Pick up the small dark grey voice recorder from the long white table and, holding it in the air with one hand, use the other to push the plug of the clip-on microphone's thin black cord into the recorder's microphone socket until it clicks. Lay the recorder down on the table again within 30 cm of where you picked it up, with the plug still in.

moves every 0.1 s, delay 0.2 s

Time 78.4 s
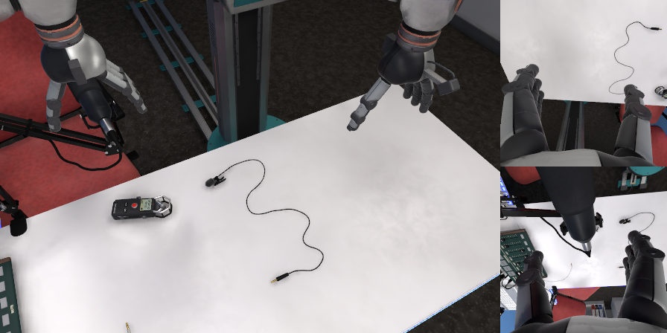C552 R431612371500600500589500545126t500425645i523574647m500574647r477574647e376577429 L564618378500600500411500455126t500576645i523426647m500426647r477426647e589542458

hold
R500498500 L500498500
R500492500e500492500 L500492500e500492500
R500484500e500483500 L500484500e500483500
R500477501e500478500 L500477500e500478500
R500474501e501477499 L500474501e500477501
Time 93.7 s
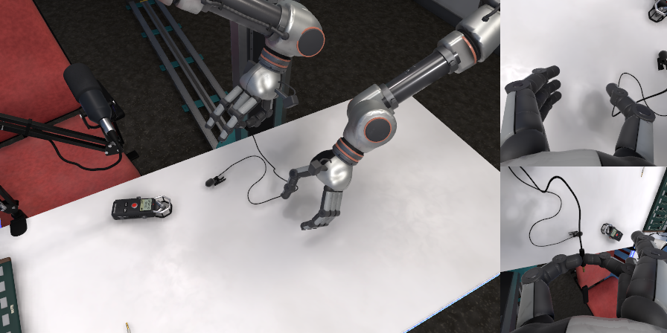C552 R492642391460586469431449448001t500489628i523577645m500507630r477578645e450549393 L522668355444576467449500586072t500545645i523456647m500456647r477456647e621583417

B500500429
B500500433
B500500439
B500500445
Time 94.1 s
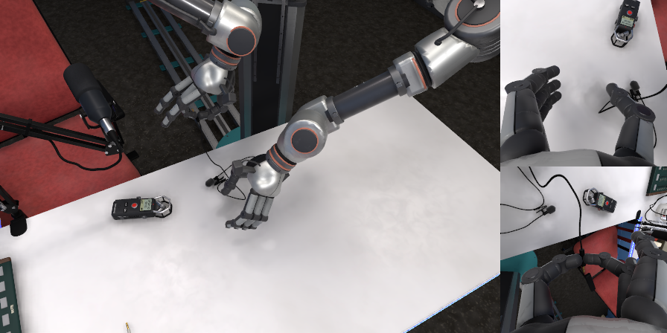C552 R466642399454586479421449465001t500489628i523577645m500507630r477578645e424549411 L486668357438576480470500595072t500545645i523456647m500456647r477456647e597583394

B500500452
B500500461
B500500470
B500500478
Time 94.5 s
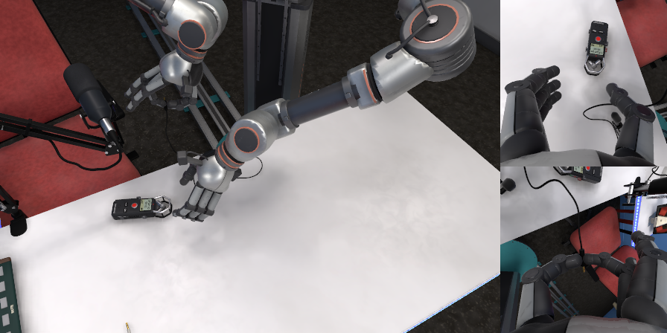C552 R448642408451586487417449478001t500489628i523577645m500507630r477578645e409549427 L462668363436576491486500599072t500545645i523456647m500456647r477456647e576583381

B500500487
hold
hold
L492510499 B500500500
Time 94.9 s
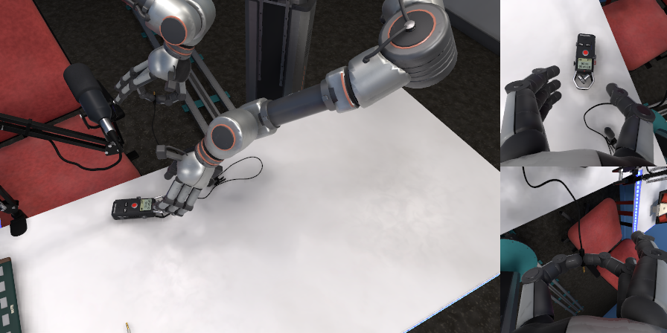C552 R443642412450586490415449483001t500489628i523577645m500507630r477578645e403549435 L454668366436576494491500600072t500545645i523456647m500456647r477456647e566583377

L481521499
L472523499
L467520498
L465516498
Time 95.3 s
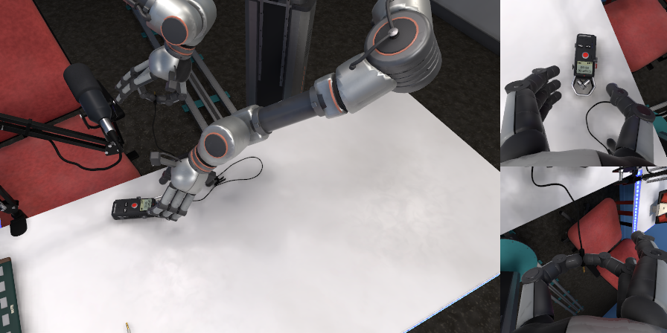C552 R443642412450586490416449483001t500489628i523577645m500507630r477578645e403549435 L448674366436576495491499600072t500546645i523456647m500456647r477456647e561587378

L464512498
L468507498e460499510
L475503498e469496509
L486502498e483499506
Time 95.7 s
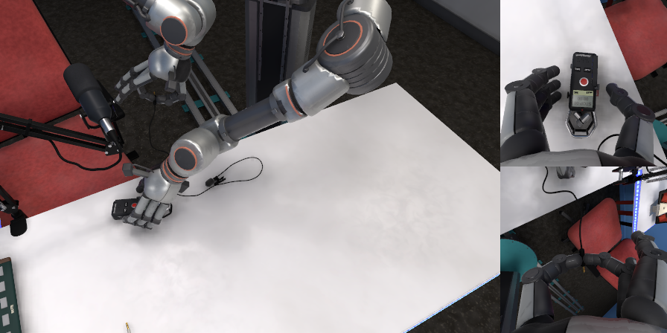C552 R443642412450586490416449483001t500489628i523577645m500507630r477578645e403549435 L433681365435576495492499600072t500546645i523456647m500456647r477456647e543591382

Le494501502
hold
L501501500
hold
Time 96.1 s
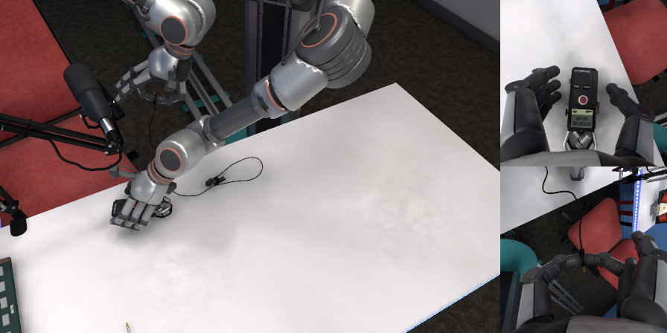C552 R443642412450586490416449483001t500489628i523577645m500507630r477578645e403549435 L427681364435576494491500600072t500546645i523456647m500456647r477456647e534589384

Lt500497500i500502500m500502500r500503500
Rt500507497m500485489 Lt500492500i500508500m500508500r500508500
Lt500488500i500512500m500512500r500512500
Lt500488500i500512500m500512500r500512500
Lt500489500i500510500m500510500r500512500
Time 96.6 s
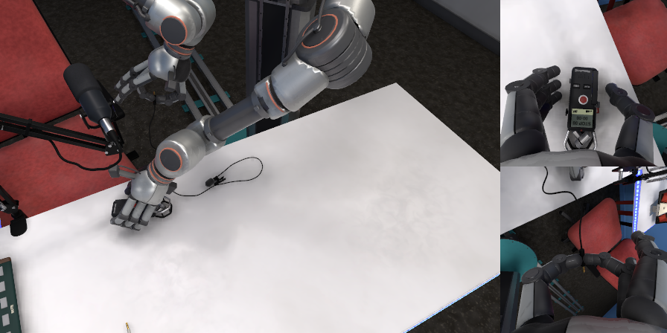C552 R443642412450586490415449483001t500489628i523577645m500507630r477578645e403549435 L428681364436576494491500600068t500543645i523458647m500458647r477458647e535590384

Lt500493498i500504499m500504499r500504499
Lt500484496i500509498m500509498r500509498
Lt500476492i500513497m500513497r500514497
L501501500t500484496i500509498m500510498r500510499
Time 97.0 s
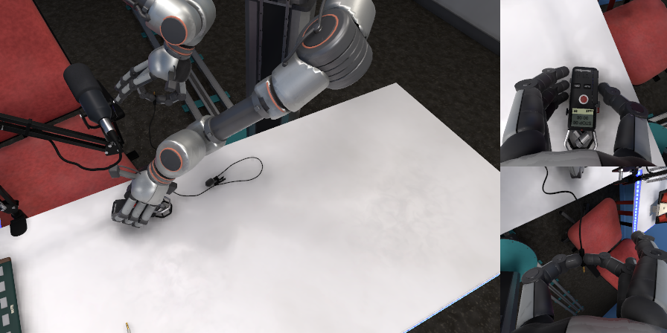C552 R443642412450586490415449483001t500489628i523577645m500507630r477578645e403549435 L428681364436576494491500600043t500531645i523470647m500470647r477469647e535590384

L510500496t500491498i500503500r500507499
L520500491t500494499i500498501m500508499r500506500
L525500487t500496499i500496501m500506499r500504499
L527499486500501500500t500498500i500496501m500505499r500503500
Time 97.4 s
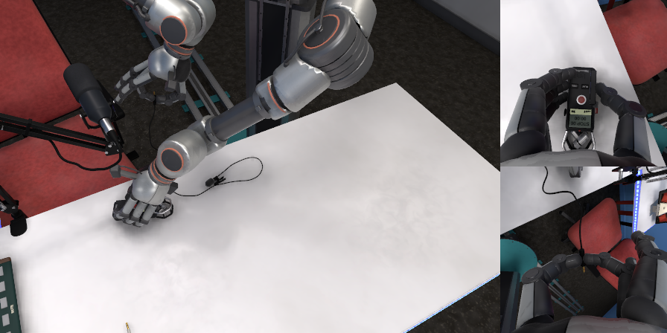C552 R443642412450586490415449483001t500489628i523577645m500507630r477578645e403549435 L428681364435576494491500600039t500526644i523480644m500470647r477470646e537590384

L527500486t500499500i500496501m500504500
L526500487501501500500t500499500i500497501r500502500
L523501489501501500500
L519501491500501500500r500501500
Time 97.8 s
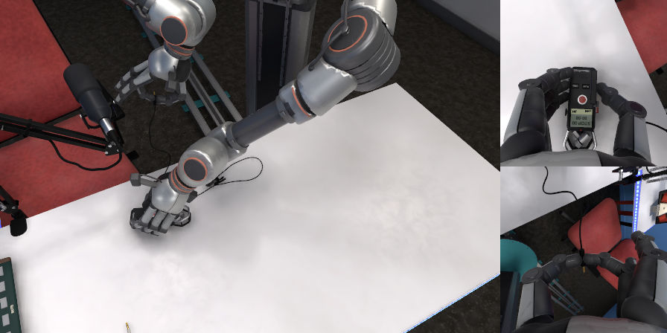C552 R443642412450586490415449483001t500489628i523577645m500507630r477578645e403549435 L441681358436576494492501600041t500529645i523476646m500471647r477471647e546587380

L511501495i500499500m500503499
hold
hold
hold
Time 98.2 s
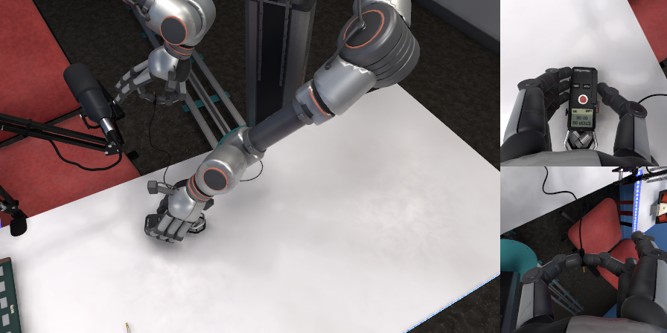C552 R443642412450586490415449483001t500489628i523577645m500507630r477578645e403549435 L449681354435576495493500600041t500530645i523474646m500471647r477471646e551584378

Lt500499500m500501500
Lt500501500m500501500r500501500
Li500499500m500499500r500499500
Lt500502500i500498500m500498500r500498500
Lt500502500i500497500m500497500r500497500
Lt500503500i500496500m500497500r500496500
Lt500506500i500493500m500495500r500492500
Lt500505500r500491500
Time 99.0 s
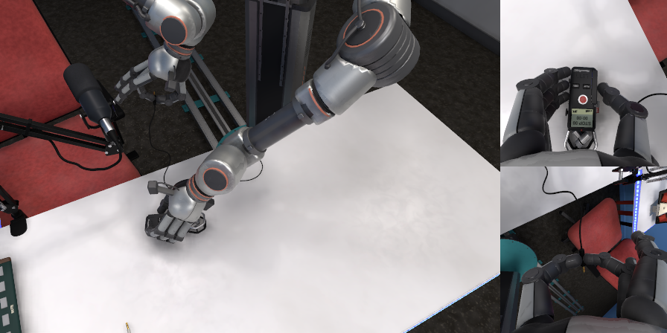C552 R443642412450586490415449483001t500489628i523577645m500507630r477578645e403549435 L449681354436576495493500600045t500532645i523472646m500469647r477470646e551584378

Li500495500r500491501
Lr500493501
L499501501501500497500
L498502501501500492500
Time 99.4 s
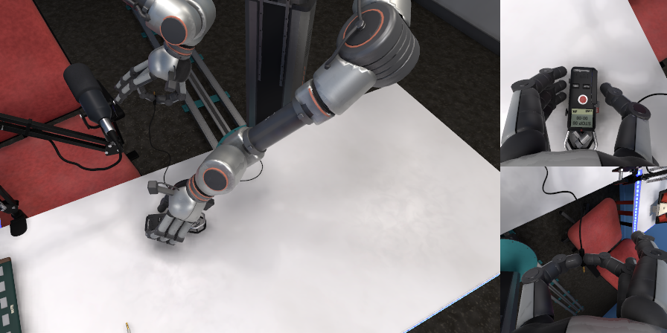C552 R443642412450586490415449483001t500489628i523577645m500507630r477578645e403549435 L449681354436576495493500600053t500536645i523466646m500465647r477464646e551584378

L498503500501500488500e450459507
L499502497500499487500r500499500e453467510
L500503497500499487500
L499502501502499487500r500500501e493507504
